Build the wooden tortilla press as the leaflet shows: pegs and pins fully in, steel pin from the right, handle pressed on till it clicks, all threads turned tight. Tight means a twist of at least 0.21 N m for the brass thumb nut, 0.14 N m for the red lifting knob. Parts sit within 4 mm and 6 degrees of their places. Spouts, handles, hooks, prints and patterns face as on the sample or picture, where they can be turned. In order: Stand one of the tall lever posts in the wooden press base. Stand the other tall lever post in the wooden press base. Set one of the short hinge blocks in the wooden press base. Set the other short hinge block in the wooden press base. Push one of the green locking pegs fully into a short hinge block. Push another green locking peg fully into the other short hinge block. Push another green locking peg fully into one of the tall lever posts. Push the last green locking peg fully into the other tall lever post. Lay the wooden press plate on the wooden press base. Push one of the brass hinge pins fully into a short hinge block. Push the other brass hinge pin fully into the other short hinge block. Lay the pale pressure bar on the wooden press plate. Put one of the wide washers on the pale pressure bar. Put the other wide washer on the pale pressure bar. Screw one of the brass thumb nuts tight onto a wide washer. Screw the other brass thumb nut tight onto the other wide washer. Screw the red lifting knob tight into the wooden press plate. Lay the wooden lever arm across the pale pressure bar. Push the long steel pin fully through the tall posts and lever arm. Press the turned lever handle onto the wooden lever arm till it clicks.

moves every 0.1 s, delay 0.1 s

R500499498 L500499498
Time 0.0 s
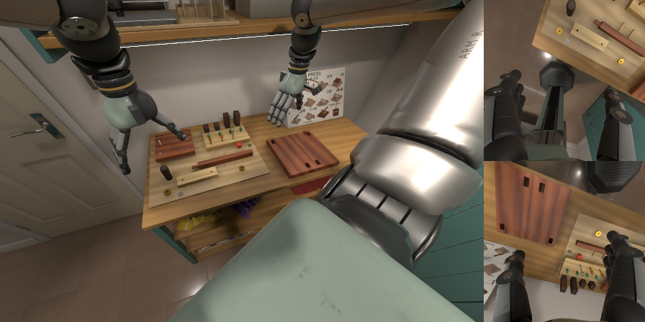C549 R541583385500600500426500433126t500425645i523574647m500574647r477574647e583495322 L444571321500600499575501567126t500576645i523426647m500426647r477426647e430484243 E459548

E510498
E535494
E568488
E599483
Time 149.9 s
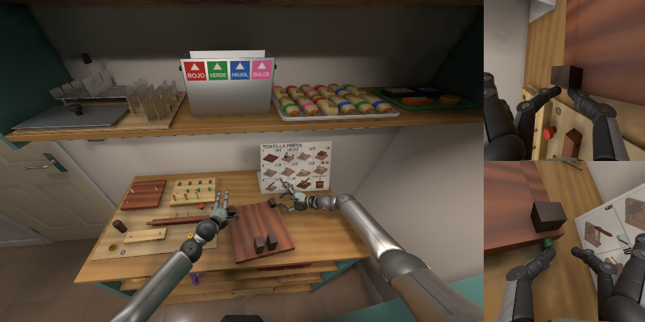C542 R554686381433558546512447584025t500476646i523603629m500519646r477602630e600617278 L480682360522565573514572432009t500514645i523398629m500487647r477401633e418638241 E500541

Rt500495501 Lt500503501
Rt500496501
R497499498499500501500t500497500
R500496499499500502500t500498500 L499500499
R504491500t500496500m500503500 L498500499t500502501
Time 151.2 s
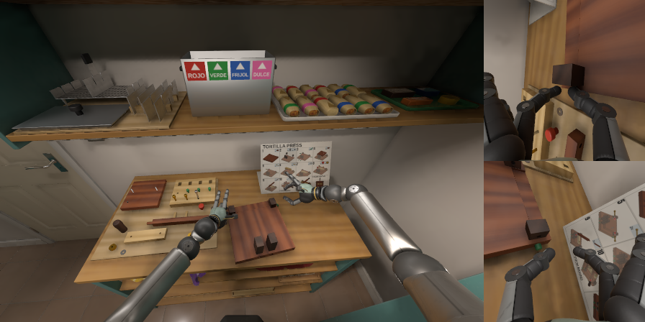C542 R558671382432557546513448585028t500476645i523603629m500522646r477602630e605614276 L479682361524565572512572432010t500515646i523398629m500487647r477401633e418638242 E500541

R499499499 L506499504500503500500t500501500
L507499505500503500500
L508499505500503500500
L509499505501503500500
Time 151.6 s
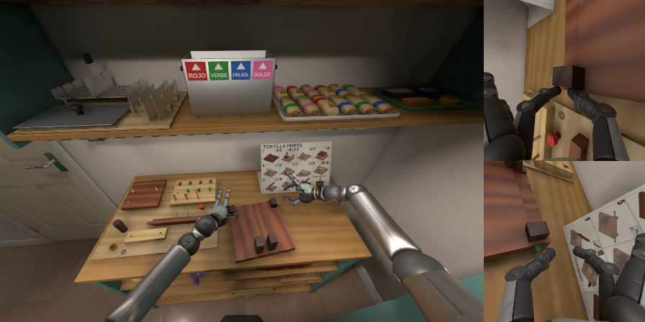C542 R558671382432557546513448585027t500476645i523603629m500522646r477602630e606614277 L481682363526565571509572431009t500514645i523398629m500487647r477401633e419638245 E500541

L509499504501503500500
L508499504501503499500
L507499503
Lm500501500
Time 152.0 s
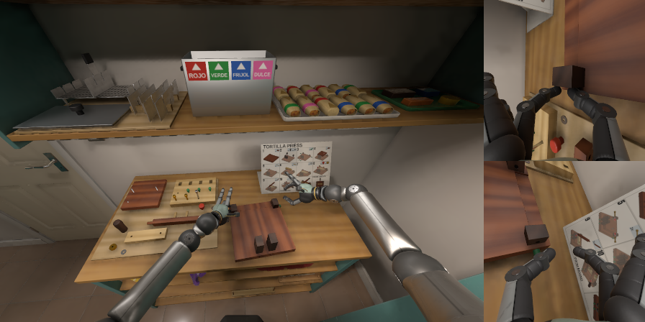C542 R558671382432557546513448585027t500477645i523603629m500522646r477602630e606614277 L483682364528565570506572431009t500514645i523398629m500488647r477401633e419638247 E500541

hold
hold
hold
Lt500500501
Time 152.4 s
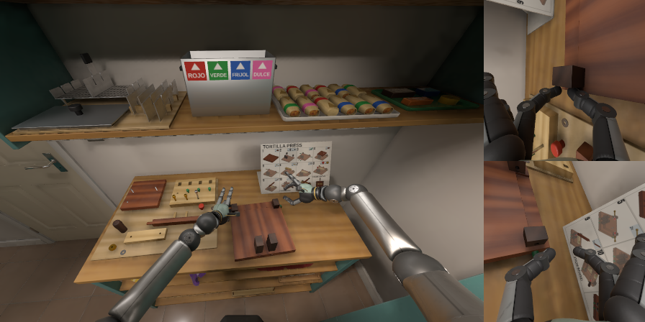C542 R558671382432557546513448585027t500477645i523603629m500522646r477602630e606614276 L483682365529565570506572431008t500514645i523398629m500488647r477401633e419638247 E500541

hold
hold
R497495499498504501500 L499498498500500500500t500501500
R494492500496509503500 L496496498
R487488501494516505500 L491488497
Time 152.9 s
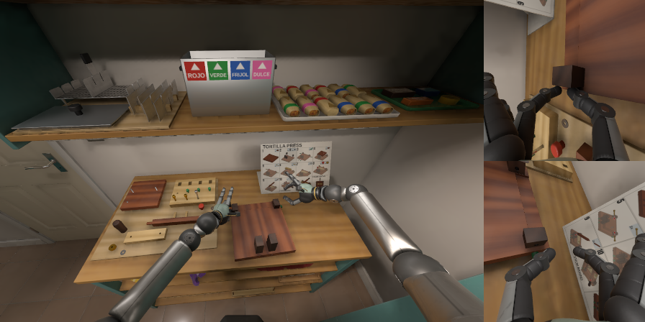C542 R557670382433557546515449585027t500477645i523603629m500522646r477602630e606614275 L483682364529565570506572431008t500514645i523398629m500488647r477401633e419638246 E500541

R481486502492521507500 L488479498502501501500m500499500
R476485503491525509500 L488470500514506507500t500504500m500495500
R476486505492526511500 L489465502525511514500t500507500m500492500
R475487505493526512500 L489465505530513521500t500508500m500491500
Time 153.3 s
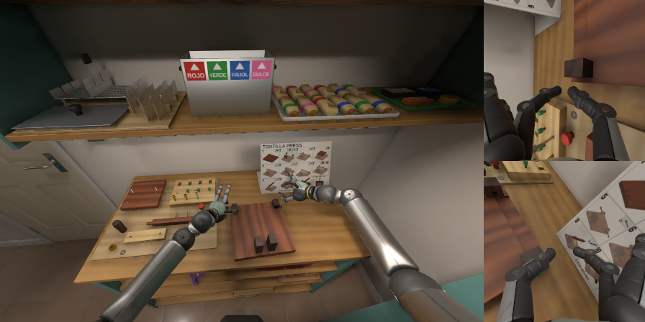C542 R550665384442557558545462581027t500477645i523603629m500522646r477602630e601622267 L479673364529560574500578437010t500515645i523398629m500487647r477401633e413636245 E500541

R475487505494526512500 L490468509529510526500
R474487505495527514500 L489474513522502530500
R475487505496526515500 L488481516514494532500
R476488505497525514500 L486489519504490531500
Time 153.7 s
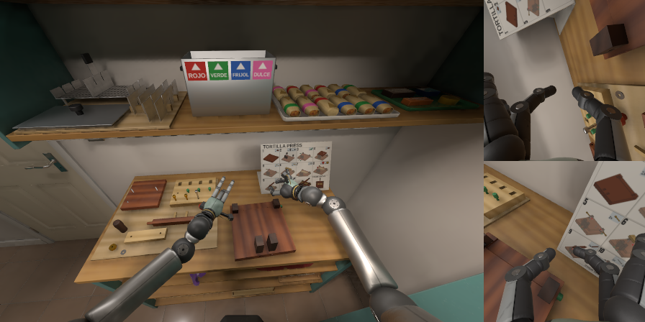C542 R541660387457554573578482560027t500477645i523603629m500522646r477602630e589632260 L475660369521538590462588472026t500522645i523398629m500479647r477401633e407633246 E500541

R478488505498523514500 L484496521496489530500
R482491503499517511500 L482500523488493527500
R489494502499511507500 L482502524482498523500
R494496501500506503500 L481503524477502520500
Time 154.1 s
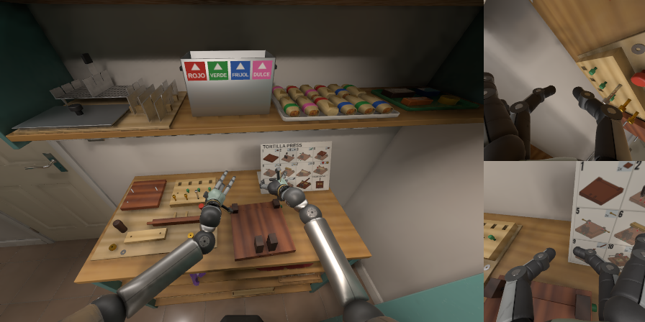C542 R532656389472550582595502531027t500477645i523603629m500522646r477602630e573638256 L467657378493544589431563463027t500523645i523398629m500478647r477401633e417634259 E500541

L482505522475503518500
L484508518482504520500
L488511514490506521500
L491512509495505517500
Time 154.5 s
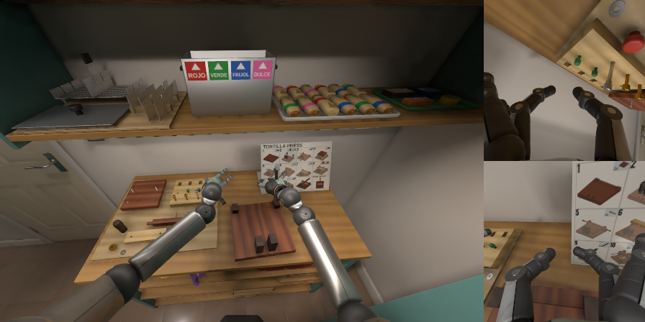C542 R530655389475550583596505526027t500477645i523603629m500522646r477602630e571638255 L459661387479565573416526453027t500523645i523398629m500478647r477401633e420628274 E500541

L495509504498504511500
L498504501499502506500
hold
hold
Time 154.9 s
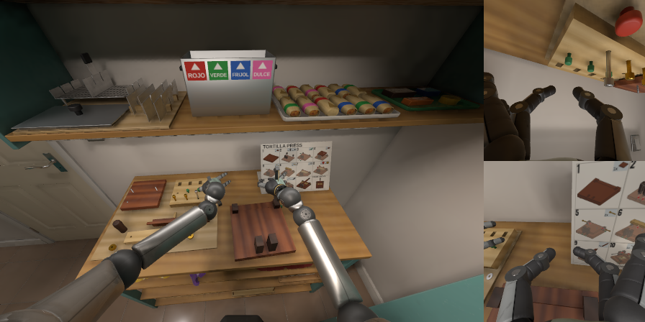C542 R530655389475550583596504526027t500477645i523603629m500522646r477602630e571638255 L456665390471564571410507457027t500523645i523398629m500478647r477401633e419624280 E500541

hold
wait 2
L501499498
R500499500
L501499499
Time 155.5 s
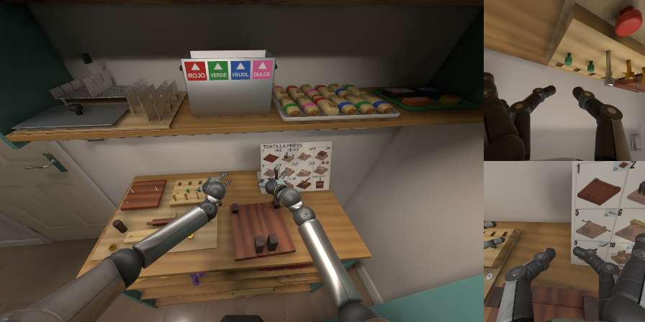C542 R531655389475550583596504526027t500477645i523603629m500522646r477602630e571638255 L457665390471565571410507457027t500523645i523398629m500478647r477401633e419624280 E500541

hold
hold
L499505500
L497512503
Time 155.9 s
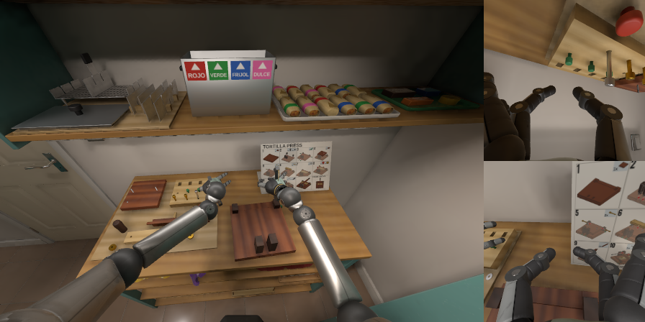C542 R531655389475550583596504526027t500477645i523603629m500522646r477602630e571638255 L457665390471564571410507457027t500523645i523398629m500478647r477401633e419623280 E500541

L495522506
L493528509501500499500
L493529509
L495524508t500497500m500502500
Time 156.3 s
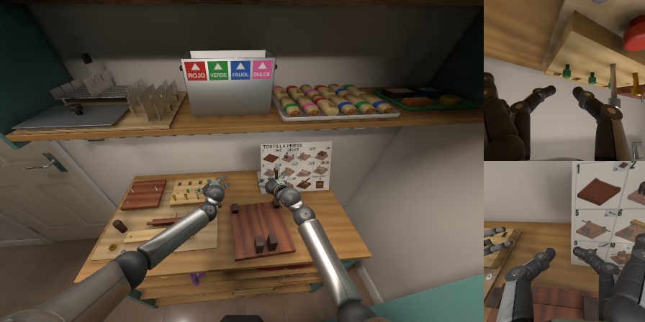C542 R531655389475550583596504526027t500477645i523603629m500522646r477602630e571638255 L454676394471564571410508456027t500523645i523398629m500478647r477401633e423625279 E500541

L496516506t500494500m500505500
L498508504
L499503502t500494500m500505500
L499500500t500494500m500505500
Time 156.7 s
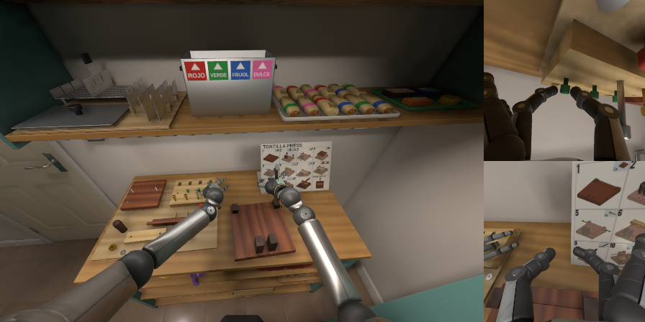C542 R530655389475550583596504526027t500477645i523603629m500522646r477602630e571638255 L453682397471564571410508457018t500518645i523398629m500482647r477401633e427626280 E500541

Lt500494500m500505500
Lt500498500m500501500
Lt500489495i500502502m500517493r500498498
L500499499t500480489i500506505m500532482r500501500
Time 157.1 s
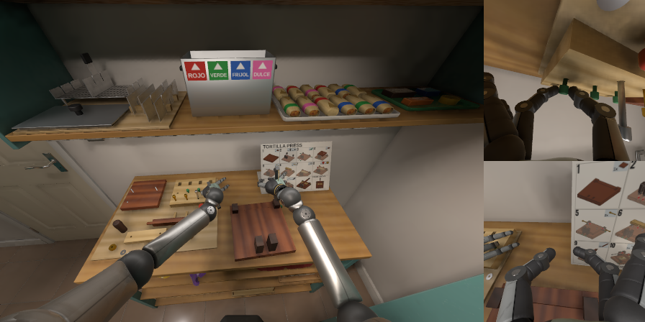C542 R531655389475550583596504526027t500477645i523603629m500522646r477602630e571638255 L453682397471564571410508457013t500515646i523398629m500484647r477401633e427626280 E500541

Lt500473484m500540474r500504503
Li500506505r500505504
Lt500474485i500506505m500541473r500503503
Li500507505r500502501
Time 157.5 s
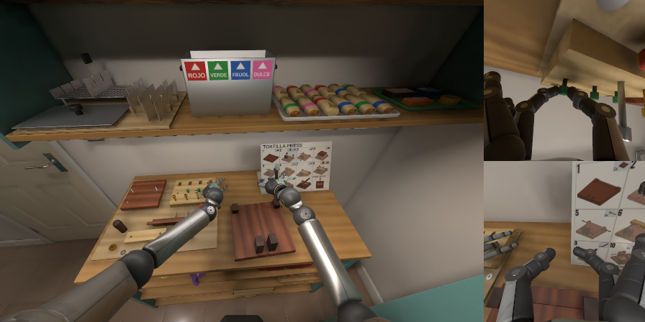C542 R531655389475550583596504526027t500477645i523603629m500522646r477602630e571638255 L453683397471564571410508457009t500512644i523404635m500486646r477408638e427626280 E500541

R501498499499499500500t500501500m500499500r500501499e504498504 Li500507505r500502501
R504498498494497498500t500505500m500496500 L501495499i500506504r500504502
R508498497489494495500t500508500m500492500 L501489499i500506504r500506503
R514500494488488489500t500505500m500496500 L500482499
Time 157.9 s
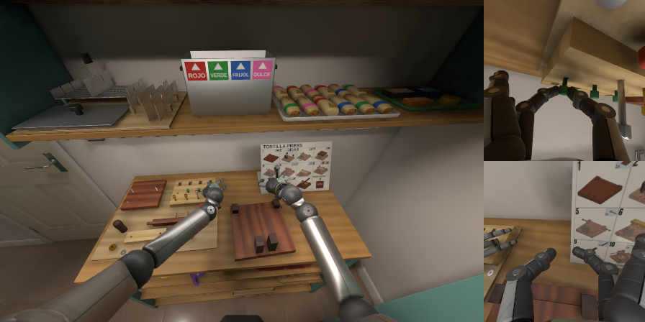C542 R532655389474555579596504529023t500479645i523603629m500520646r477601631e572637257 L453682397471564571410508457009t500512644i523412640m500486646r477412640e427626280 E500541

R520503492490481485500t500505500m500496500 L500475499r500506503
R523506489494476488500t500501500m500499500 L500470499r500506503
R524508488498472493500t500507497i500498502m500489496r500500499 L500466498502500498500
R524511486503469498500t500501500i500500501m500499500r500502498 L500462497509501490500
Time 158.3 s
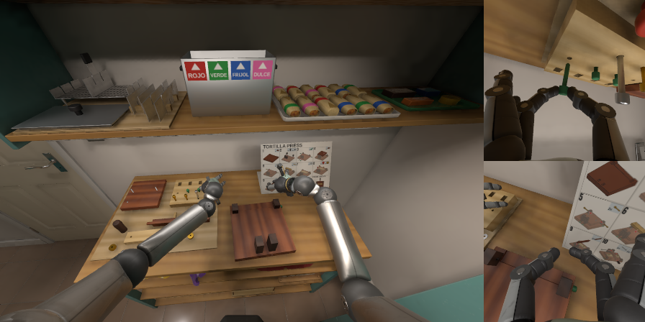C542 R539657385464568564583492555014t500484645i523603629m500515646r477601631e576633266 L453671397472564571410508457009t500512644i523415642m500486646r477419644e423624280 E500541

R523512485509467501500m500500501r500502498 L501461495516502482500
R522513484514470498500t500509497i500498501m500488495r500502499 L502466488517502475500
R522514484519473492500t500499501i500500499m500501501r500503497 L505470480516502469500
R518517484522477482500t500503499i500501499m500495498 L507481471512504467500
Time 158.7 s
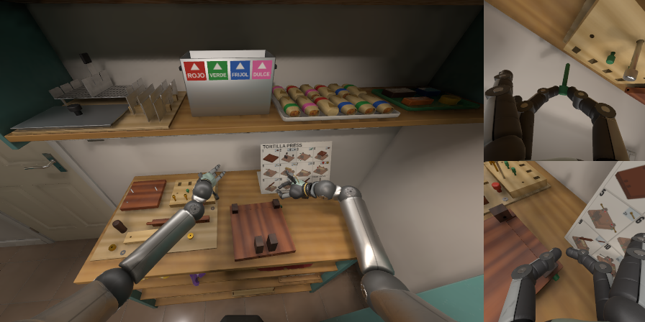C542 R549662380441562552550478584000t500488643i523600632m500507644r477600632e588628269 L454655394491553584417543464009t500512644i523415642m500486646r477421645e416629269 E500541

R515520486524481474500t500497502i500502498m500506503 L509491465509507467500e492515447
R508524489525483470500 L511499461504508468500e489509453
R504526492524484470500i500504496 L511504460498508469500
R501521495516487479500i500503498 L510514465490506472500
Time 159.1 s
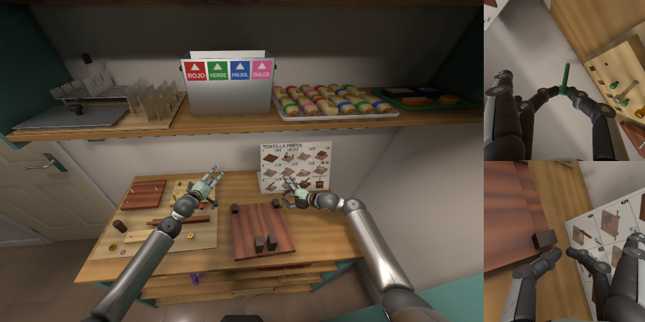C542 R554672375449564558509437577006t500487645i523598633m500511646r477602629e596628260 L460651380522542588444579476009t500512644i523415642m500486646r477421645e413636247 E500541

R500513498508490488500 L508524472483504475500
R501506501503494495500i500504496 L507534479476499478500
R500502501501498499500 L506541483470495480500
L505543484465491481500
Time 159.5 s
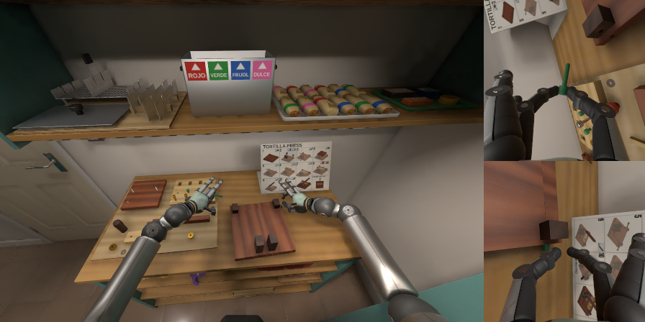C542 R555677375452565559489429569008t500486645i523601631m500512646r477602629e599628258 L464663368540553575474585454009t500512644i523415642m500486646r477421645e412636240 E500541

L504542484465490482500
R500498498 L503541487472492482500
L502539491481494481500
L501530495488496484500
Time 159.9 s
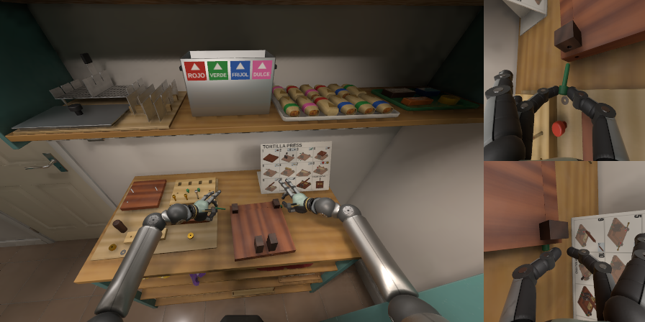C542 R555677375452564559489428569008t500486645i523602629m500512646r477602629e598628257 L465682362550569553503559419009t500512644i523415642m500486646r477421645e418637249 E500541

L500519497492498489500
L500508498496499495500
L500502499
hold
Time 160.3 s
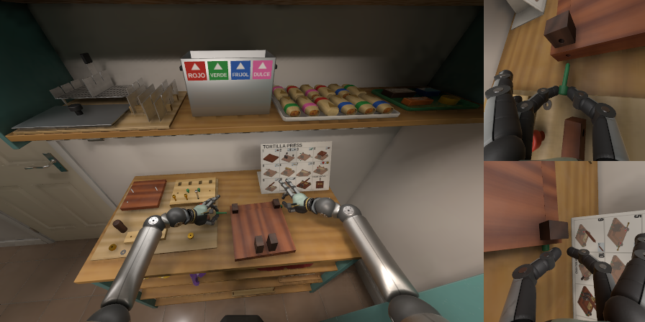C542 R555677375452564559489429569008t500486645i523602629m500512646r477602629e599628257 L466689361558566548513550414009t500512644i523415642m500486646r477421645e420637252 E500541

hold
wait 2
L499499500
L498499500
hold
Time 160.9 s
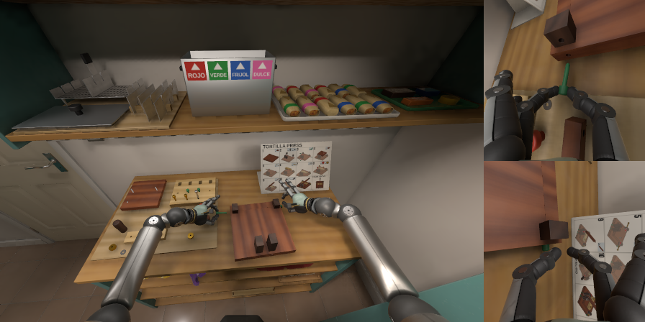C542 R555677375452564559489428569008t500486645i523602629m500512646r477602629e599628257 L466689362557567548513550414009t500512644i523415642m500486646r477421645e420637252 E500541

hold
hold
R496507497501501499500 L502500498499498498500t500475486m500542472r500501500
R493513496 L505502498498497497500
R491512496 L507503498496496496500
